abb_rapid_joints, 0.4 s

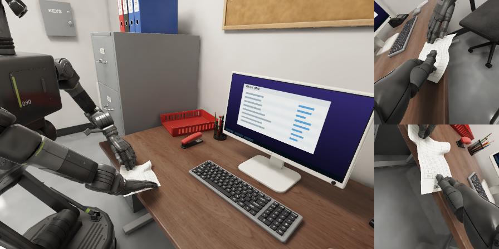R joints 95 30 -140 87 -21 4 94, 505 -134 716, 19 -4 -98, 29 96 2, 30, tips 56 104 75, 26 143 97, 4 153 102, -18 144 97, -40 123 85. L joints 10 30 -42 125 13 -68 31, 355 70 742, 2 -12 -99, -91 40 -7, 0, tips 55 -104 74, 21 -106 124, 6 -108 126, -13 -107 122, -32 -103 103. Torso joints 266. Camera 749 -667 1285, -10 91 -39, 99 12 2
T_ROB_R: MoveAbsJ [95.1,30.4,-140.2,86.9,-20.8,3.8,94.5], vmax, fine, tool0;
T_ROB_R: g_MoveTo 29.6;
T_ROB_R: Set_thumb [55.8,103.8,74.6];
T_ROB_R: Set_index [26.5,143.4,97.1];
T_ROB_R: Set_middle [3.9,153.4,101.8];
T_ROB_R: Set_ring [-17.6,144.5,97.1];
T_ROB_R: Set_little [-40.0,122.7,85.4];
T_ROB_L: MoveAbsJ [9.9,30.5,-41.7,124.7,12.9,-67.5,31.1], vmax, fine, tool0;
T_ROB_L: g_MoveTo 0.0;
T_ROB_L: Set_thumb [55.3,-103.6,74.3];
T_ROB_L: Set_index [21.3,-105.8,124.2];
T_ROB_L: Set_middle [6.2,-108.1,126.4];
T_ROB_L: Set_ring [-12.8,-107.0,121.9];
T_ROB_L: Set_little [-32.0,-102.7,103.0];
Set_torso [266.0];

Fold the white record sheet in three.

T_ROB_R: MoveAbsJ [96.4,31.1,-140.1,87.6,-19.8,6.7,94.9], vmax, fine, tool0;
T_ROB_R: g_MoveTo 25.7;
T_ROB_R: Set_thumb [55.8,103.9,74.6];
T_ROB_R: Set_index [27.5,139.3,102.1];
T_ROB_R: Set_middle [5.4,149.8,105.9];
T_ROB_R: Set_little [-39.8,122.5,84.9];
T_ROB_L: MoveAbsJ [10.3,30.3,-41.9,124.2,13.6,-68.0,30.8], vmax, fine, tool0;
T_ROB_L: g_MoveTo 0.3;
T_ROB_L: Set_index [21.6,-106.0,124.7];
T_ROB_L: Set_middle [-1.6,-104.7,123.6];
T_ROB_L: Set_ring [-12.9,-106.9,121.1];
